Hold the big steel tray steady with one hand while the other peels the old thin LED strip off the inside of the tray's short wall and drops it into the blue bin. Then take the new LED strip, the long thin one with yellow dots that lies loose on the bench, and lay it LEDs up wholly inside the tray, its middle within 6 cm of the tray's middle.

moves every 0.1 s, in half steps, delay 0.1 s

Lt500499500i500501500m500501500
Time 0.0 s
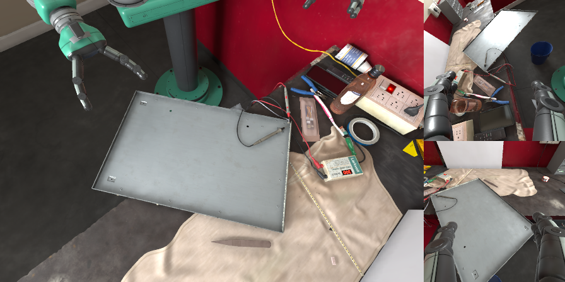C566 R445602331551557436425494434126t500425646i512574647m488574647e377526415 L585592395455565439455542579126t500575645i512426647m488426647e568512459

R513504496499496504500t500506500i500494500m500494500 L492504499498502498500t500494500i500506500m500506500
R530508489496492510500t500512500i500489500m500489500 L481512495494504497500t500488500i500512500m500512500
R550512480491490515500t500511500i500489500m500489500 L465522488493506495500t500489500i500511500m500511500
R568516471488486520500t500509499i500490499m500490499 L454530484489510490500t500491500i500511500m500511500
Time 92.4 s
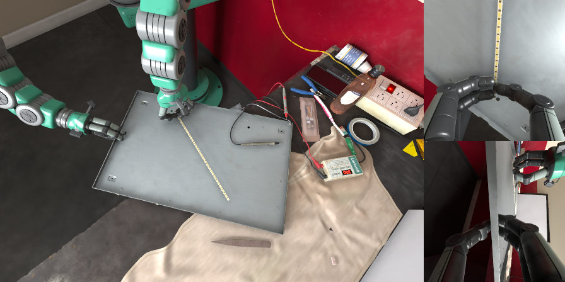C566 R429656324592534480533406493000t500490645i512506646m488506646e362578371 L476654342501600496414499450000t500510630i512493631m488493630e489552397

hold
hold
hold
L500502500
L500504500
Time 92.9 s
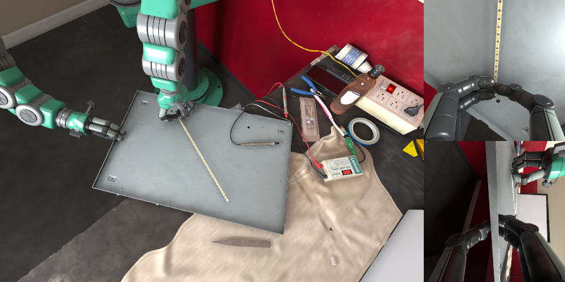C566 R429656324592534480533406493000t500490645i512506646m488506646e362578371 L476655342501600496413499450000t500510630i512493631m488493630e489553397

L500504500
Rt500516492m500489495
hold
hold
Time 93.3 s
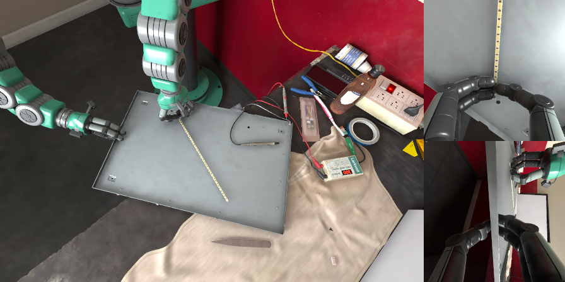C566 R429656324592534480533406493000t500490645i512506646m488506646e362578371 L476656342501600496413499450000t500510630i512493631m488493630e489553397

L500502500
L500504500
hold
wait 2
Lt500498499i500502499m500502499
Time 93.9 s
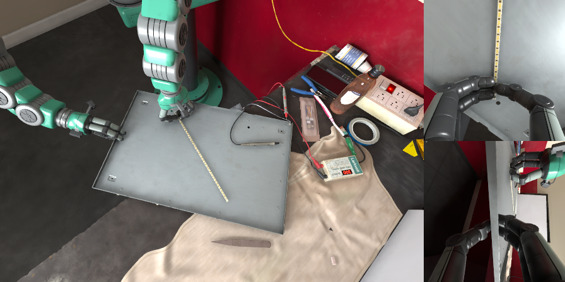C566 R429656324592534480533406493000t500490645i512506646m488506646e362578371 L476656342501600496413499450000t500510630i512493631m488493630e489554397

Lt500501500i500501500m500501500
Li500499500m500499500
Lt500502500i500498500m500498500
Lt500504500i500494500m500495500
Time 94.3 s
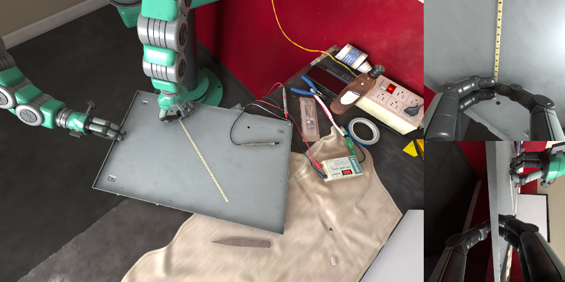C566 R429656324592534480533406493000t500490645i512506646m488506646e362578371 L476656342501600496413499450001t500510630i512493631m488493630e489554397

Lt500505500i500493500m500493500
hold
hold
Lm500499500
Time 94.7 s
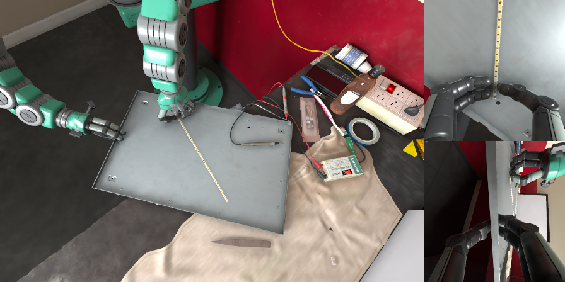C566 R429656324592534480533406493000t500490645i512506646m488506646e362578371 L476656342501600496413499450012t500515630i512486631m488486630e489554397

hold
L500498500
L500494500
L500486500
L500478500
L500466500
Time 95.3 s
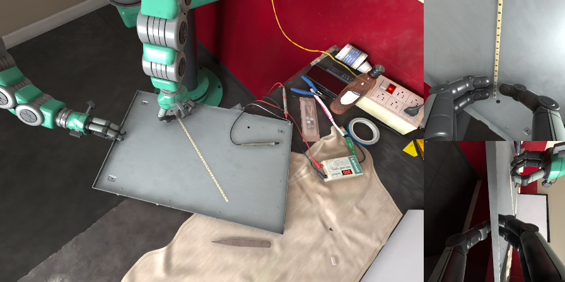C566 R429656324592534480533406493000t500490645i512506646m488506646e362578371 L476655342501600496413499450013t500516630i512485631m488486630e489553397

L500456500
L500458500
L502470500
L502482500
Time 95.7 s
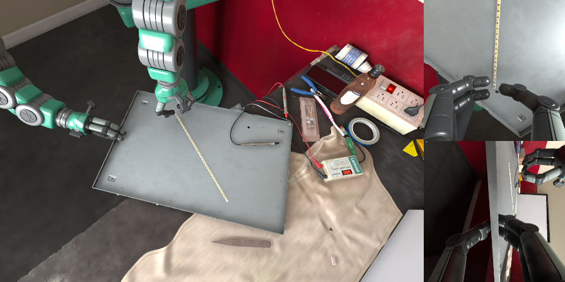C566 R429656324592534480533406493000t500490645i512506646m488506646e362578371 L476646342501600496413499450013t500516630i512485631m488486630e489547399

hold
hold
L498500500
hold
hold
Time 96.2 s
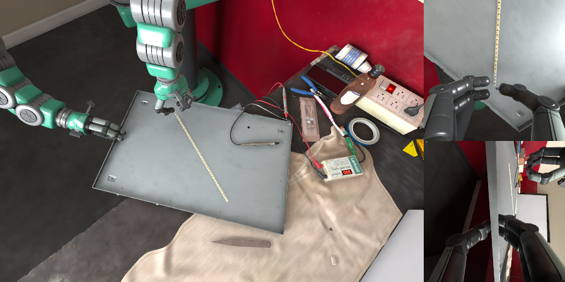C566 R429656324592534480533406493000t500490645i512506646m488506646e362578371 L476644342501600496413499450013t500516630i512485631m488486630e489546399

Rt500512494i500496498m500492496 L509500495500506500500t500502500i500498500m500497500
Rt500504498i500498499m500497499 L519498493500516500500t500503500i500497500m500496500
Rt500499500i500501500m500501500 L528498489500526502500t500503500
Rt500499500m500501500 L535498486500530502500
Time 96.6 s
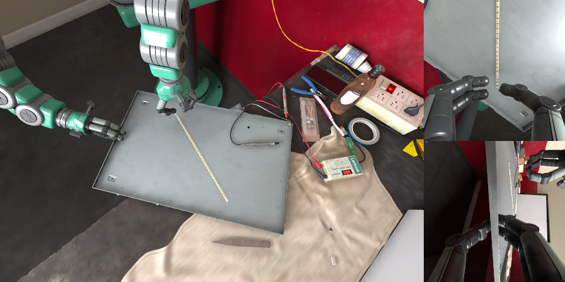C566 R429656324592534480533406493000t500489645i512506646m488506646e362578371 L479644341501600496409499458017t500518630i512483631m488483631e491546399

Rt500499500i500502500m500502500 L539498486500534500500
Rt500498500i500503500m500502500 L539496486500536500500
Rt500495500i500507500m500508500 L541496485500536500500
Rt500489500i500512501m500513500 L541498485500536500500
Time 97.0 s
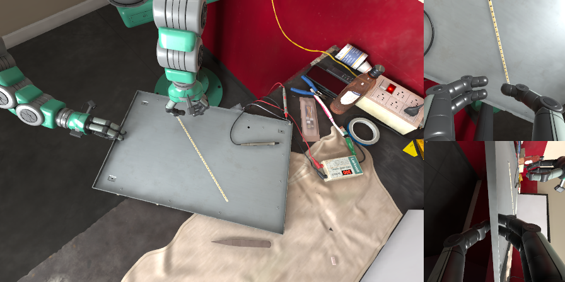C566 R429656324592534480533406493005t500487646i512509646m488509646e362578370 L487643338499600496402499482019t500519630i512483631m488482631e497546397

Rt500485500i500516501m500517501 L541498485500538500500
R498498502t500485500i500516501m500516501 L541498487500538500500
R491498503t500491500m500511500 L541498487500536500500
R483500503 L541496485498536500500
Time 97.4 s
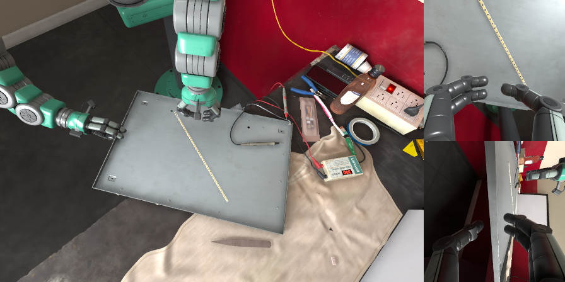C566 R429656324592534480533406493039t500471646i512526647m488527647e362578371 L496643335498600497401499511020t500519630i512483631m488482631e504548395

R477500504 L539496482498536500500
R475500504 L541496483498536500500
R473500506 L541500485498536498500
R473498506 L541502487500536498500
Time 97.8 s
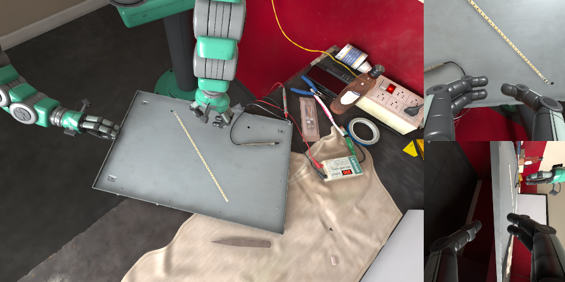C566 R424656325592534480533406493044t500468646i512530647m488530647e360578372 L505642331498600496407499538020t500519630i512483631m488482631e511550393

R475496506 L539504486500536498500
R475494506500500502500 L541504485498536498500
R475492504 L539502484496536497500
R475488504502502502500 L539502486496536497500
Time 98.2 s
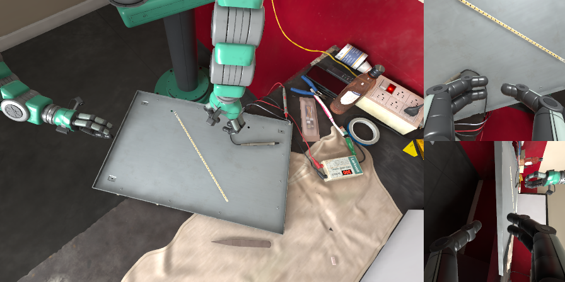C566 R418655327591535480534406493045t500468646i512530647m488530647e356577374 L514643327499600496421501562020t500519630i512483631m488482631e518554390

R475482506501504504500 L537504486496536497500
R475476506501504506500 L539504484496536497500
R475470506503506507500 L541504485496536497500
R475466506505508509500 L541506487497536495500
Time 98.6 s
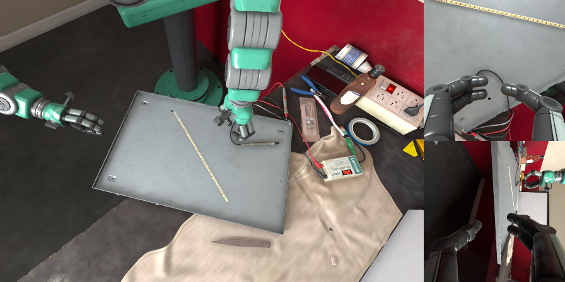C566 R413650328590538477537408491045t500468646i512530647m488530647e352572378 L522643324499600494441504581020t500519630i512483631m488482631e524557389

R474464508503508509500 L541508487497536495500
R477460506503508509500e487446526 L539506486496536497500
R475464506503508509500 L539502484496536497500
R477468506503506509500 L539504484496536497500
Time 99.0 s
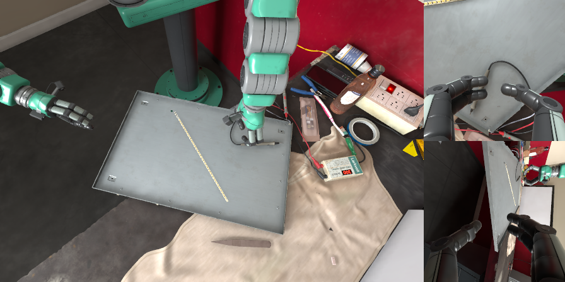C566 R407643329585545472543411486045t500468646i512530647m488530647e349561385 L531644321500600492466507594020t500519630i512483631m488482631e531561388

R483470505503504507500 L537506486496534497500
R487476504503504505500 L535504488496530497500
R488484502501504504500 L524504492498522498500
R490488500 L517502495498516498500
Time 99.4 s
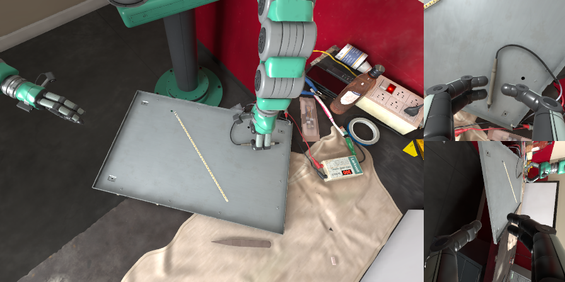C566 R403637330582549470546413483045t500468646i512530647m488530647e349553390 L539645318500600490489510599020t500519630i512483631m488482631e538567387

L507502495e508512501
R498498500 L502502498
hold
hold
